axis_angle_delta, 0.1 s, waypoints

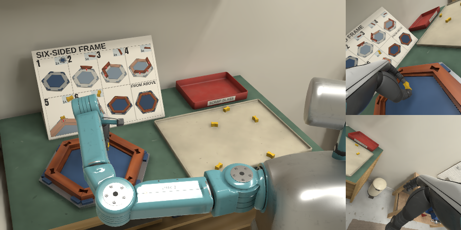R 371 -333 300, 0 0 -100, 100 0 0, 96, tips 15 -12 123, 21 106 124, 4 106 125. L 417 600 67, -3 -8 -100, -100 0 3, 9, tips 15 -31 124, 15 -65 125, 6 -45 63. Base. Camera -648 448 891, 83 -4 -56, -3 -100 3

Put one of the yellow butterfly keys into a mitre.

right position: 0.0 0.0 0.0
left position: -6.4 11.1 -0.2; rotation: -0.08 0.06 1.00 14.9; gripper: 0.0; thumb: 0.1 -1.1 -0.3; index: 0.2 1.0 -0.3; middle: 0.0 0.0 0.0
base: 0.0 0.0 0.0
